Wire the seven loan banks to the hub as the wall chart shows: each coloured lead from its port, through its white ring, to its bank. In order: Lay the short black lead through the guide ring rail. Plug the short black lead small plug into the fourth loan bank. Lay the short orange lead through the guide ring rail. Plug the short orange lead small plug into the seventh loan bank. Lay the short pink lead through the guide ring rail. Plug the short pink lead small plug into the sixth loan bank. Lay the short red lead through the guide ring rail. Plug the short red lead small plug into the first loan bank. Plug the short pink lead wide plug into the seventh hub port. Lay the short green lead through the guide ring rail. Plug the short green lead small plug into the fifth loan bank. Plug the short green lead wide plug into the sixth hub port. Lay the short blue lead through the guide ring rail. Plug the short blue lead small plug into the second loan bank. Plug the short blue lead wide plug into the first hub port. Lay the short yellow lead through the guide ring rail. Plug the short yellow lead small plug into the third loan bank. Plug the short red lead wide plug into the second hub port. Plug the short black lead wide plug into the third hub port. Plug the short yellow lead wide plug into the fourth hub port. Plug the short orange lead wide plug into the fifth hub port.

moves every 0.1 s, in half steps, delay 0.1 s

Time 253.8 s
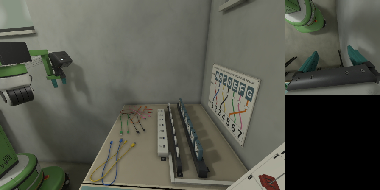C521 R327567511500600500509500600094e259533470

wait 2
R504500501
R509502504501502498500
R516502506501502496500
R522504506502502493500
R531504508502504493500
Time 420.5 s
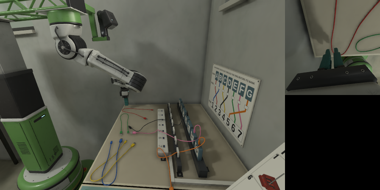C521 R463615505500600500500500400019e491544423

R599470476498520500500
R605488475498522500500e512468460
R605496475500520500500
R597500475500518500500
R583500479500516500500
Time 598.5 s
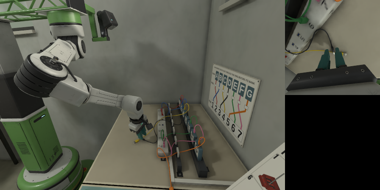C521 R494621400514596524444527422020e430519340

R504530507e496536509
R504524507
R501514506
hold
hold
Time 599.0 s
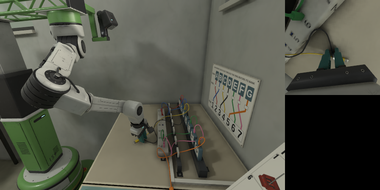C521 R494626401515596523446527420017e430525341

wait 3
R500498498
hold
hold
R500500500
hold
hold
R500500500500500500497
hold
hold
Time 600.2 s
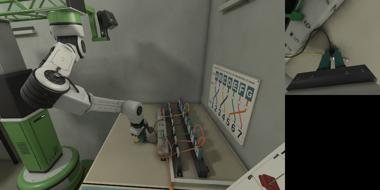C521 R494626401515596523446527420017e429524341

hold
R500500500500500500497
hold
R500498500500500500497
hold
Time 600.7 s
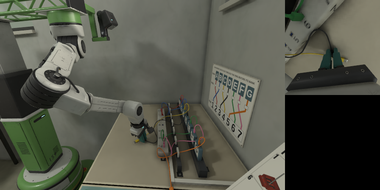C521 R495626401515596523446528420008e430524341

R500500500500500500497
hold
hold
hold
R499470502502500500500
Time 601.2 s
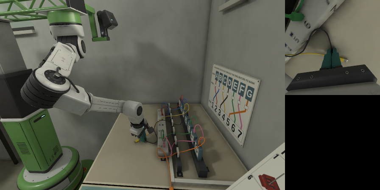C521 R495626401515596523446527420006e430524341

R493446512503496497500
R476448541510488491500
R458468577521480484500
R445484601528476480500
R441492608530474480500
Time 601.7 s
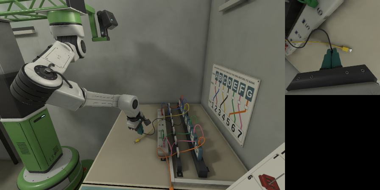C521 R489616412519592535457540419006e421524340

R441496608530474482500e454550512
R443500599529474484500e439564520
R458514571524480488500e428578533
R477528541516488492500e431576538
R492538517511494495500e453558533
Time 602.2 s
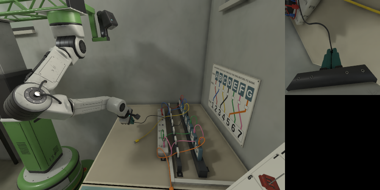C521 R476618435522578559480563425006e405541346

R498536507508498498500e472540526
R500524500e485520514
Re495506505
hold
hold
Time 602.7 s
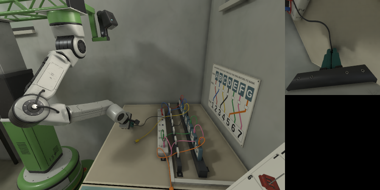C521 R475624437522574563483567427006e401547350

R500500500500500500509
hold
hold
hold
hold
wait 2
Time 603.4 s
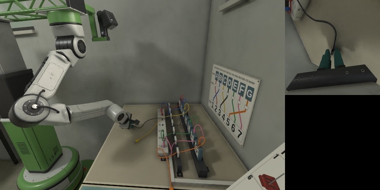C521 R475624437522574563483567427015e401547350

hold
R494480485500498500508
R489464474494498501500
R491456482471496509500
R498458499447494518500e557518504
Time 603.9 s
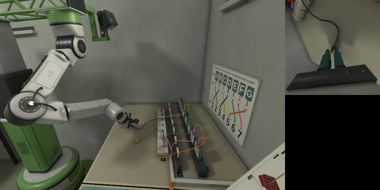C521 R474619434521577560483564425022e402542347

R505460505433494521500e616532518
R508468508429496520500e661532531
R509488512434494517500e670532549
R508508514444494514500e646532562
R505510511465496509500
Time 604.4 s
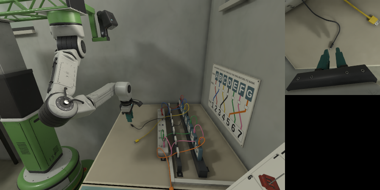C521 R475613435503599510481511402023e436550356

hold
hold
hold
hold
hold
R503504497505520519497
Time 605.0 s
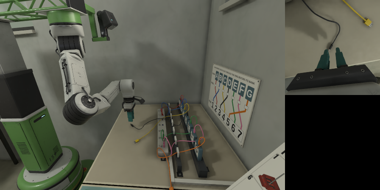C521 R475614436500600500482500402023e441551358

R508508492510538539500
R512508491516546547500
R512508491521546548500
R512508491526546545500e473524509
R510508491527546542500e468528510
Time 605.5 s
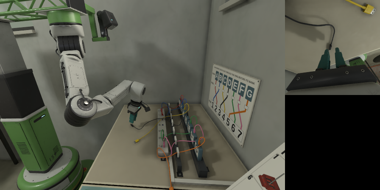C521 R478616434469593518450500413020e437555361

R511508493531546540500
R511508493532544535500
R507504494522528521500
hold
hold
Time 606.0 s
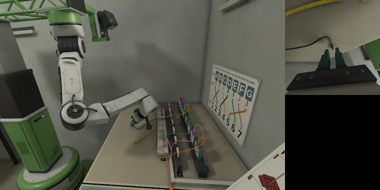C521 R480617433456574551424500435020e430561363

hold
R492514508498502500500
R486526518500504500500
R485528520500504500500
R488522516
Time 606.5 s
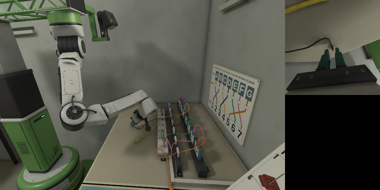C521 R478621435457574552423500436020e429563365

R487520514
R488516511
R493510506
hold
hold
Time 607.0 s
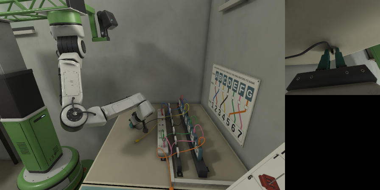C521 R476625438458574552423500437020e427564366

hold
R500498500500500500480
hold
R500500500
hold
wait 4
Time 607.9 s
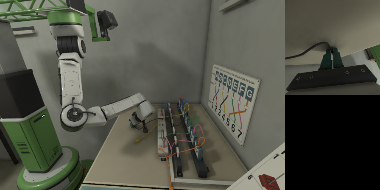C521 R476625438457574552423500437007e427564366

hold
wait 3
R502470500500494500500
R505442503497486497500
R520438505487466491500
R534450510477448483500
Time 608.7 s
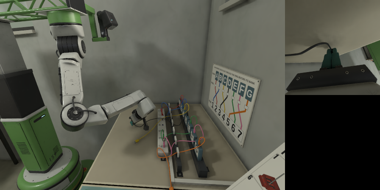C521 R477618438455576547427500431006e434561364

R543464514473436476500
R543474514474434472500e630428516
R541480514477436469500e617426520
R538480513481436466500e591438524
R535480514486436462500
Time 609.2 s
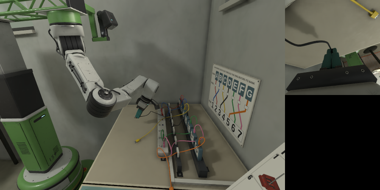C521 R488610441461592503475492403006e464545369

R535478514490436461500
R532480510496436460500
R529482509500436461500
R529482507505436462500
R529482507508436461500e487480472
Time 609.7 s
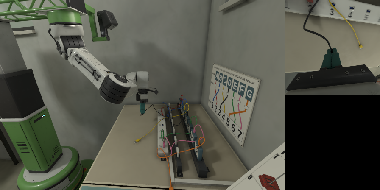C521 R496605444501599485529486405006e473535370

R528480505513436462500e470480456
R525482502518436464500e456472443
R527482499523434467500e444462434
R528484497525434469500e438448427
R530486496530436472500e437440432
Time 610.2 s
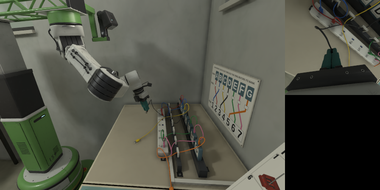C521 R504600445535593510572480434006e462526356

R533490493533438477500e435446440
R541498490536442480500e447454456
R546506488539446484500
R555516488540456486500
R561524488541464490500
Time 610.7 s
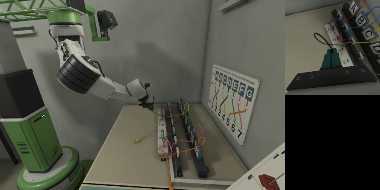C521 R513600443534576556594478473006e454514347

R562530490539470492500e547506529
R561530488536474495500e544534536
R537524492524482498500e528538528
R516510498
R504500501
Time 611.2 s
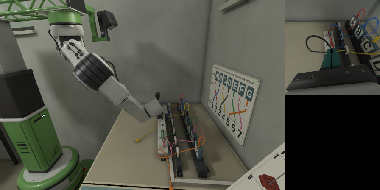C521 R526606441523555581597478488006e463518354

hold
hold
R505518495
R510536489e496538509
R506540492
